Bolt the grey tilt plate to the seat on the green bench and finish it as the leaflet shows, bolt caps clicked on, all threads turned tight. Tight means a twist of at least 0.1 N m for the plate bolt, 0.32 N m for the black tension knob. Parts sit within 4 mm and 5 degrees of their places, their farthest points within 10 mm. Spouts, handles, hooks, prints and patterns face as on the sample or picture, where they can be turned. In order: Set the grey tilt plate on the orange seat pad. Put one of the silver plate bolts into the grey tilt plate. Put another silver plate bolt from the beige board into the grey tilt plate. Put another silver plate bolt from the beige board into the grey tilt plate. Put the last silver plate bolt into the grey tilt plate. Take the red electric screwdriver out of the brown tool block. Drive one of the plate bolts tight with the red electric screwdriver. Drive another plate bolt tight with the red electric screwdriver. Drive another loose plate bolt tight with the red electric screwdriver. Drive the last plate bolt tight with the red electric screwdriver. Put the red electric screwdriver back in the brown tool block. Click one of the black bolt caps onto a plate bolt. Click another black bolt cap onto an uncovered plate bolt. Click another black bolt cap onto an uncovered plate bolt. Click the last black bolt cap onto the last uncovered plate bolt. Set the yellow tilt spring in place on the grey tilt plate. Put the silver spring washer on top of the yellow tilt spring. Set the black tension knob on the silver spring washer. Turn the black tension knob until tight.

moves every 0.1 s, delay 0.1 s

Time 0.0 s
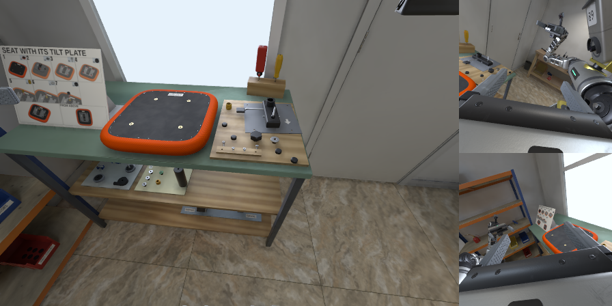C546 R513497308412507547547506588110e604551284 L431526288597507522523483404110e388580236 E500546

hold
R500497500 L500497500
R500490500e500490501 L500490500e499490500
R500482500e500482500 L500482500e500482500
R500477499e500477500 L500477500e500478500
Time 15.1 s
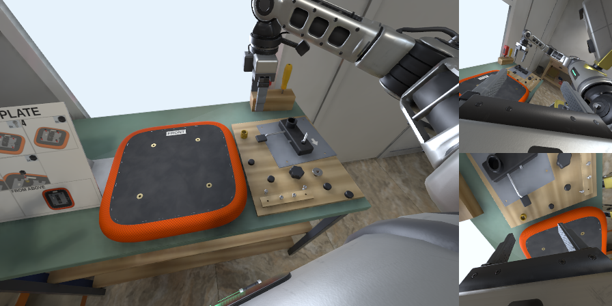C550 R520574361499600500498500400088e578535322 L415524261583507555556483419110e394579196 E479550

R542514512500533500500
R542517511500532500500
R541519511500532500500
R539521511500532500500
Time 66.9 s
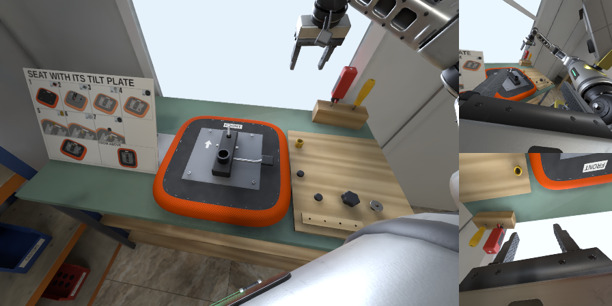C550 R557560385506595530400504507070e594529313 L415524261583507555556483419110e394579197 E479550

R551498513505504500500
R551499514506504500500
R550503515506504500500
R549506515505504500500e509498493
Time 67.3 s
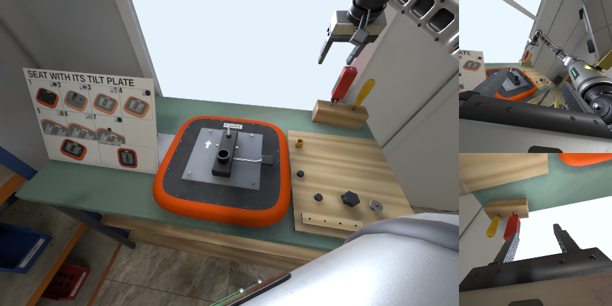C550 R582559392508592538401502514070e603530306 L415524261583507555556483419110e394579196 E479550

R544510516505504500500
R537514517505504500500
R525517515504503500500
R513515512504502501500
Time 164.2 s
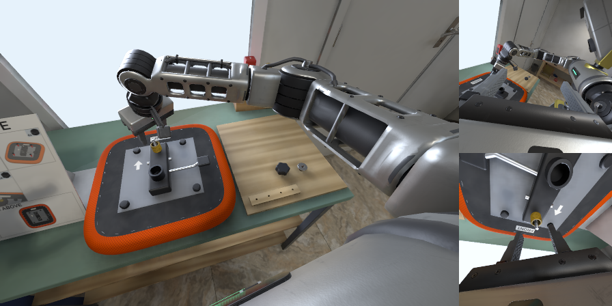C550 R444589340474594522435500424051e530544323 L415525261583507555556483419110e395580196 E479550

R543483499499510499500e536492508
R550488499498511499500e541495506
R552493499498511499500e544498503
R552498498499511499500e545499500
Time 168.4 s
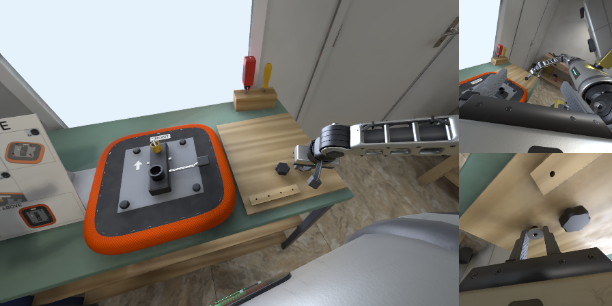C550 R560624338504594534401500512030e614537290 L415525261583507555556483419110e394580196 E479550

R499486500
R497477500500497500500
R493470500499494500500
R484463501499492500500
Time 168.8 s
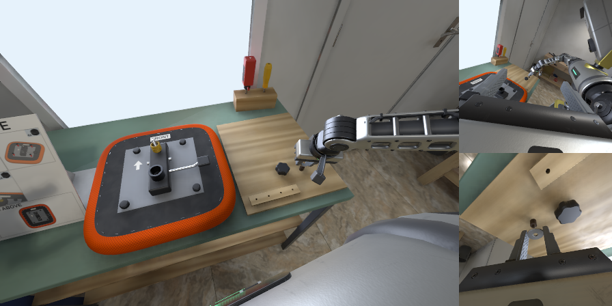C550 R559616338503594534400500509030e615535289 L415525261583507555556483419110e394580196 E479550

R475459501498490500500
R466461501498489500500
R460466501499489500500
R456471501499490500500e478509531
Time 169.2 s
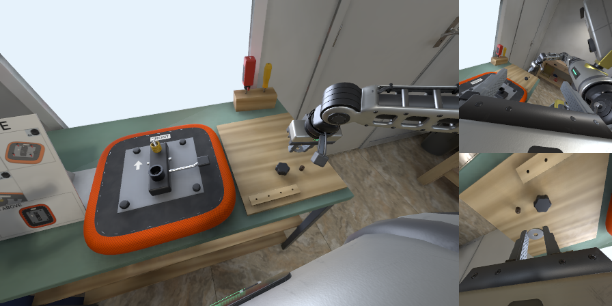C550 R547599338498595532400500494030e614534291 L415525261583507555556483419110e394580196 E479550

R454474501499489500500e473508534
R452477502499489500500e469509535
R451481502499489500500e464508535
R450483502500489500500
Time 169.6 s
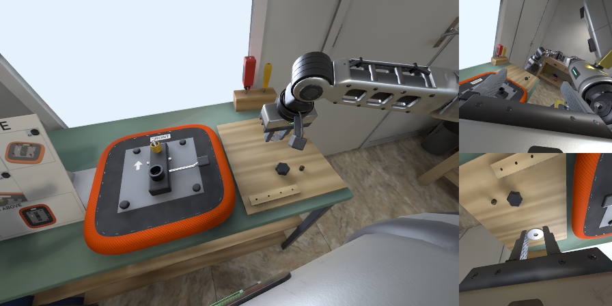C550 R526588339493595530403500477030e602538305 L415525261583507556556483419110e394580196 E479550

R449484502500490500500
R449486502500490501500
R449489502500489501500
R448490502500489501500
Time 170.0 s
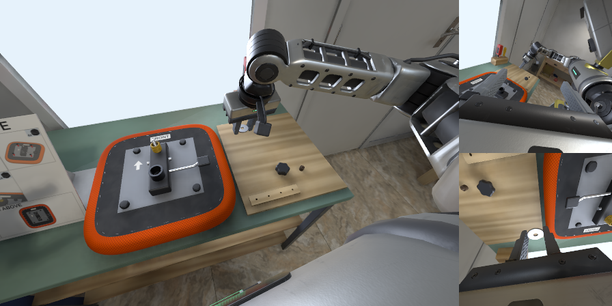C550 R504582339488595528408500462030e584541319 L415525261583507556556483419110e395580196 E479550

R447491501500489500500e454496517
R447494501501489501500
R447495502501489501500
R448497502501489501500
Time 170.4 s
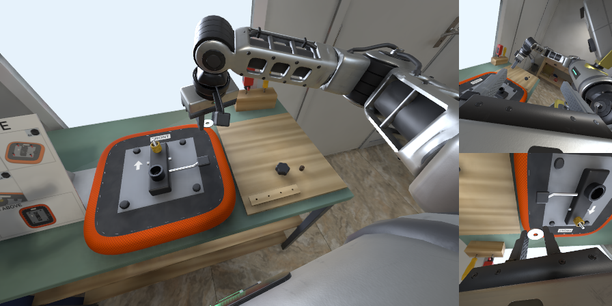C550 R481578340484595526415500447030e563540326 L415525261583507556556482419110e395580196 E479550

R447499502501489501500
R447503502501489501500
R449506502501489501500
R453511502502490502500
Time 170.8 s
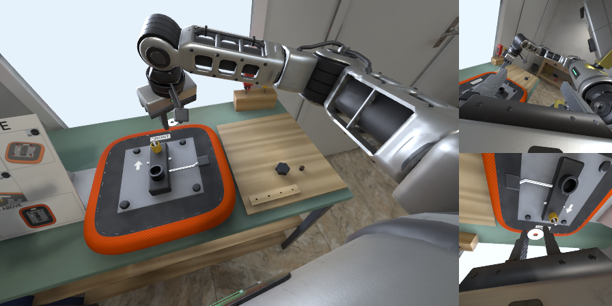C550 R457579340479595523425500433030e542539327 L415525261583507556556483419110e394580196 E479550

R460516502502490502500e469503493
R473519501501491501500e481505494
R486518501501493501500e492508496
R495513501501496501500e499505499
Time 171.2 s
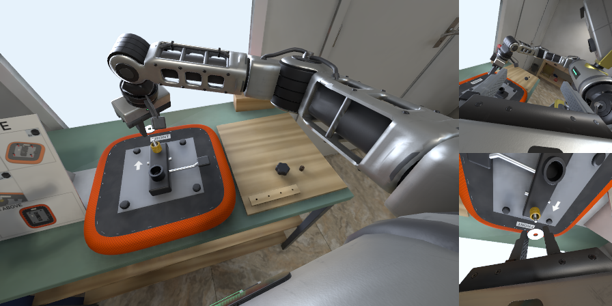C550 R442586340475594521436500423030e528541324 L415525261583507556556483419110e395580196 E479550

R499506501e501502500
hold
R501501500
hold
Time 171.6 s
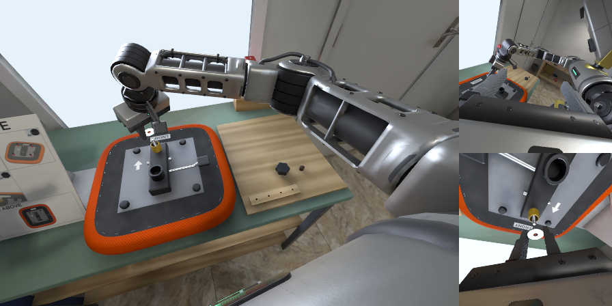C550 R442588341474594522437500422030e528542323 L415525261583507555556483419110e394580196 E479550

hold
R500507500
R500514500
R500515500
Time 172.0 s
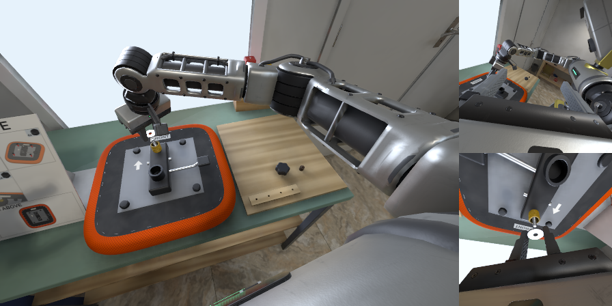C550 R442590341474594522437500422030e528543323 L415525261583507555556483419110e394580196 E479550

R500511500
R500509500
R500508500
hold
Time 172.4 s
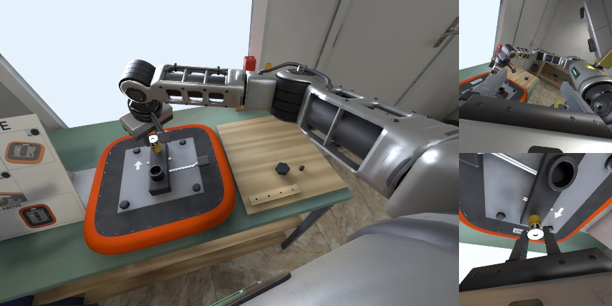C550 R442595341474594522437500422030e528546323 L415525261583507555556483419110e394580196 E479550

hold
R500500500
hold
R500501500
R500504500
R500507500
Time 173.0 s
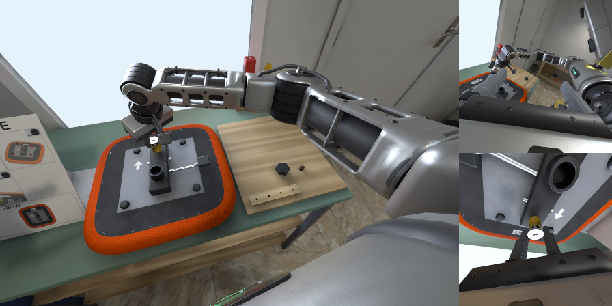C550 R442596341474594522437500422030e528546322 L415525261583507555556483419110e394580196 E479550

R500507500
R500506500500500500521
hold
hold
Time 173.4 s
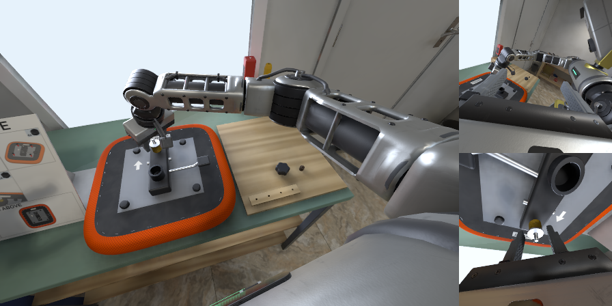C550 R442599341474594522437500422051e528548322 L415525261583507555556483419110e394580196 E479550

hold
R500498500
R500487500
R502474500500500500513
R509471499499502500500
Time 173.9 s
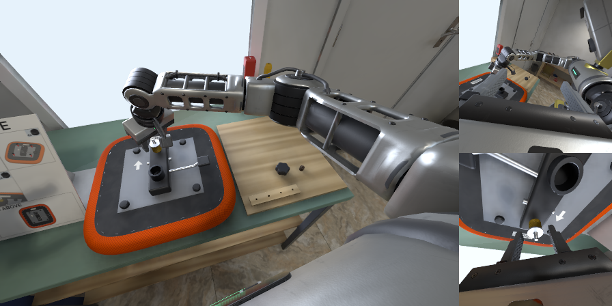C550 R442597340473594522437500422051e528547322 L415525261583507555556483419110e394580196 E479550

R519475499498503499500
R534480498497504498500e527490508
R546486497496505498500e539493508
R552492497495505498500e544496506
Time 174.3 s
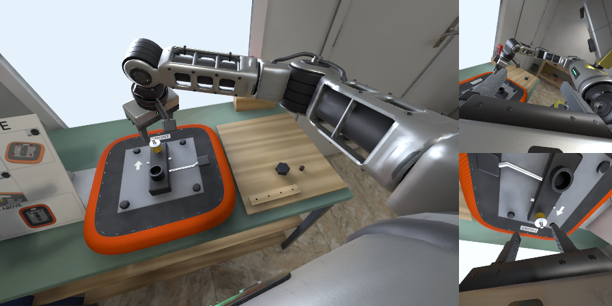C550 R450586340476595520434499425064e535542325 L415525261583507555556482419110e395580196 E479550

R553497496495506497500
R553500496496506497500
R554503496496505497500
R554506497495506497500
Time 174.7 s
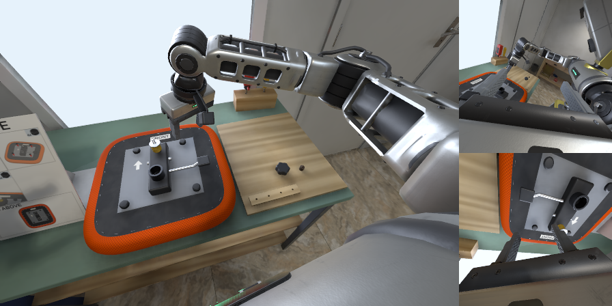C550 R473583339480597516428497431064e555542327 L415525261583507555556482419110e394580196 E479550

R553507497495506497500
R553509497496506497500
R553511496496506496500
R552513496496505496500
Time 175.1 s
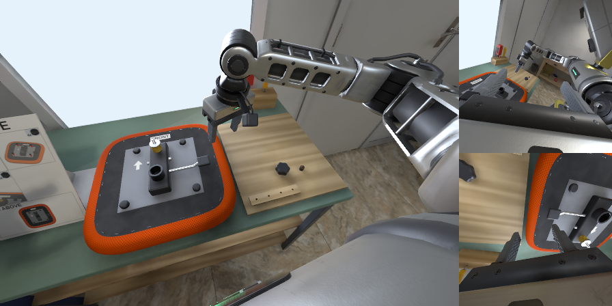C550 R499587337486598511421496439064e580543320 L415525261583507555556483419110e394580196 E479550

R551515497496505497500
R550519497496506497500e538494476
R549521497497506497500
R546525497497506496500
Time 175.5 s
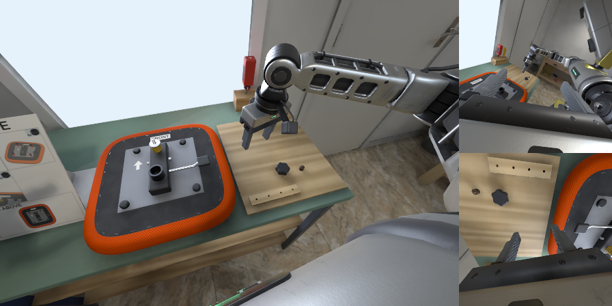C550 R519593336491599507417496445064e593542312 L415525261583507555556483419110e394580196 E479550

R543529497497506496500
R536533498497506497500
R527534498497505497500
R516530498497504497500
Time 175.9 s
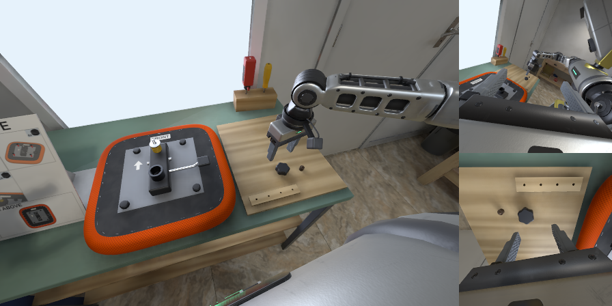C550 R539607335497600503411498454064e605541302 L415525261583507555556483419110e394580196 E479550

R508523500498504497500
R503514500
R500506500
hold
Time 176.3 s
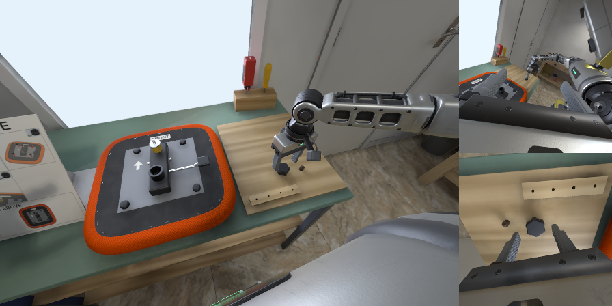C550 R542616335500600500410500457064e604543302 L415525261583507555556482419110e395580196 E479550

hold
R500500500
hold
R500501500
R500506500
R500512500
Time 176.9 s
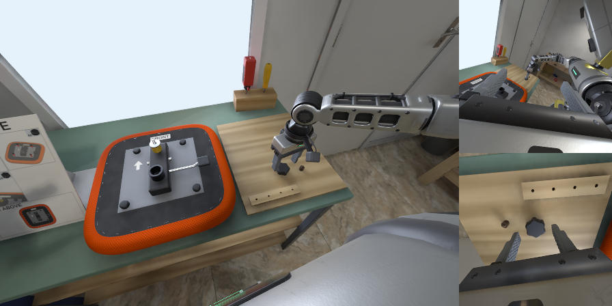C550 R542617335500600500410500457064e604543302 L415525261583507555556483419110e395580196 E479550

R500515500
R500515500
R500511500
R500506500
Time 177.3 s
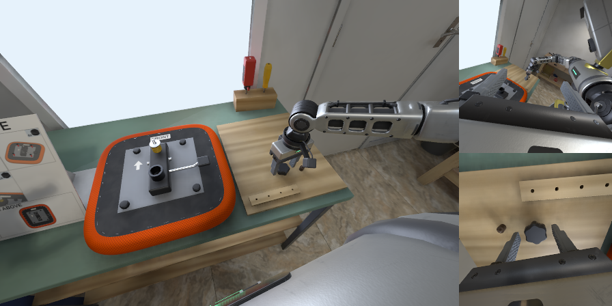C550 R542623335500600500410500457064e603545302 L415525261583507555556483419110e394580196 E479550

hold
hold
hold
R500500500500500500460
R500500500500500500460
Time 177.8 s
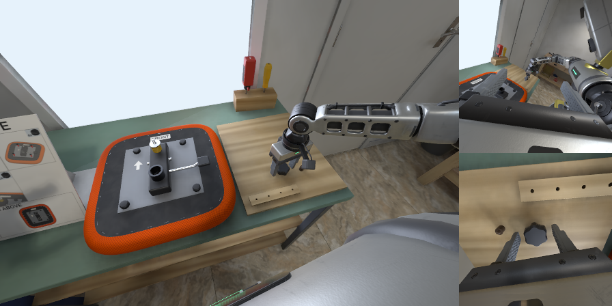C550 R542624335500600500410500457064e603546303 L415525261583507555556483419110e394580196 E479550

R500500500500500500460
R500500500500500500490
R500497500500500500490
R500491500500500500490
